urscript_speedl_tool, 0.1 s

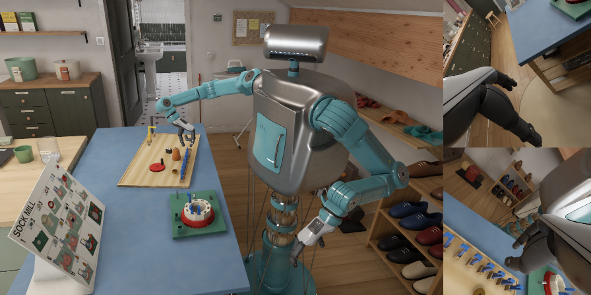R -161 640 1288, -1 99 -14, 100 -1 -10, 10, tips 15 29 124, 15 65 125, 6 43 74. L 281 704 661, 11 99 9, 88 -14 46, 96, tips 15 12 123, 21 -106 124, 4 -106 125. Base. Camera 794, 1 45 89, 100 -1 0

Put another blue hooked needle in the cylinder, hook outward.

speedl(in_tool([0.235, -0.052, 0.046, -0.02, 0.21, -0.18]), a=5) # right
rq_move(227) # right
set_thumb([0.000, 0.000, 0.000]) # right
set_index([0.000, 0.000, 0.000]) # right
set_middle([0.000, 0.000, 0.000]) # right
speedl(in_tool([0.000, 0.000, 0.000, 0.00, 0.00, 0.00]), a=5) # left
rq_move(0) # left
set_thumb([0.000, 0.000, 0.000]) # left
set_index([0.000, 0.000, 0.000]) # left
set_middle([0.000, 0.000, 0.000]) # left
set_base([0.000, 0.000, 0.00])
